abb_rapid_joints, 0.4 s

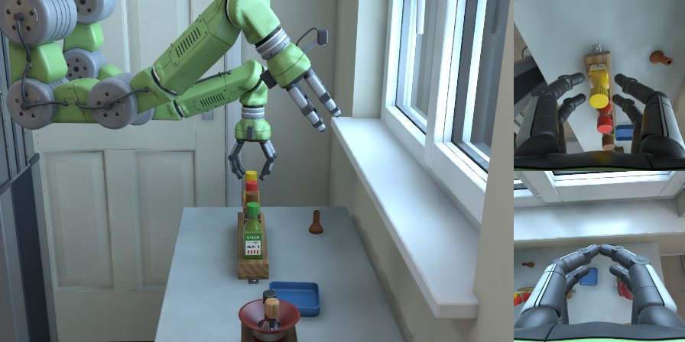R joints 14 -3 85 53 50 -120 120, 630 -300 437, 61 0 -79, 0 -100 0, 0, tips 18 -6 146, 18 7 145, -18 24 146, -18 -24 146. L joints -3 -11 54 67 60 -144 -128, 490 164 167, -1 -5 -100, 99 -15 0, 42, tips 18 29 147, 18 -29 147, -18 -30 147, -18 29 147. Torso joints 802. Base. Camera 504 -1448 719, 0 95 -32, 100 0 1
T_ROB_R: MoveAbsJ [14.4,-3.5,84.9,52.7,49.5,-119.8,120.2], vmax, fine, tool0;
T_ROB_R: g_MoveTo 0.0;
T_ROB_R: Set_thumb [18.2,-6.4,145.7];
T_ROB_R: Set_index [18.4,6.7,145.1];
T_ROB_R: Set_middle [-18.4,23.9,146.2];
T_ROB_R: Set_ring [-18.4,-24.0,146.1];
T_ROB_L: MoveAbsJ [-3.0,-10.6,53.9,67.4,59.6,-143.5,-127.8], vmax, fine, tool0;
T_ROB_L: g_MoveTo 42.2;
T_ROB_L: Set_thumb [18.4,29.0,146.5];
T_ROB_L: Set_index [18.4,-29.2,146.8];
T_ROB_L: Set_middle [-18.4,-29.5,146.9];
T_ROB_L: Set_ring [-18.4,29.3,147.0];
Set_torso [801.6];
Set_base [0.0,0.0,0.0];

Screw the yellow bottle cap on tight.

T_ROB_R: MoveAbsJ [14.4,-3.4,84.8,52.6,49.5,-119.7,120.2], vmax, fine, tool0;
T_ROB_R: Set_thumb [18.2,-4.2,144.8];
T_ROB_R: Set_index [18.4,4.7,144.5];
T_ROB_R: Set_middle [-18.4,23.4,146.5];
T_ROB_R: Set_ring [-18.4,-23.6,146.4];
T_ROB_L: MoveAbsJ [-2.6,-21.4,62.7,68.1,53.3,-131.7,-84.8], vmax, fine, tool0;
T_ROB_L: g_MoveTo 41.6;
T_ROB_L: Set_thumb [18.4,28.8,146.5];
T_ROB_L: Set_index [18.4,-28.8,146.7];
T_ROB_L: Set_middle [-18.4,-28.5,146.9];
T_ROB_L: Set_ring [-18.4,29.4,147.0];
